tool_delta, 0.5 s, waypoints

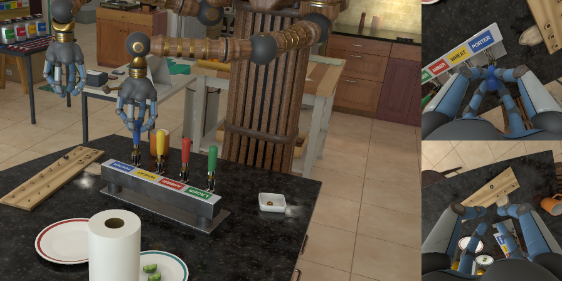R -476 558 1644, 0 100 1, 99 0 -12, 41, tips 0 -31 179, 30 0 179, 0 30 178, -31 0 179. L -204 627 1518, 0 100 0, -98 0 21, 22, tips 0 21 178, 20 0 178, -1 -21 178, -22 1 178. Base. Camera 860, 3 40 92, 100 -8 0

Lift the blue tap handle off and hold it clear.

R500500500500500500501i500500500m501500500r499500499 L501500490500500501485t500489494i483500490m500516491r518500490 B500500500
